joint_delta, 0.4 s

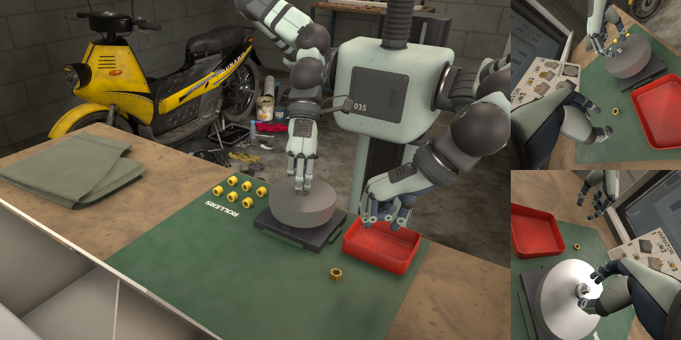R joints 133 15 64 105 51 -2 -22, 506 4 113, 1 -2 -100, 91 42 0, 37, tips 13 15 104, 20 65 105, 5 65 105, -9 34 55. L joints 136 31 32 80 15 -47 -78, 577 182 128, 0 0 -100, -43 90 0, 17, tips 13 -19 104, 13 -60 106, 6 -36 62, -9 -34 55. Torso joints 631. Base. Camera 1122 312 519, -72 -49 -49, -57 82 1

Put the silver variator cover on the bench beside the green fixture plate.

R480497489508485525505492t500504500i500495500m500495500r500500501 Lt500500500i500500500m500500500r500500500 B500500500
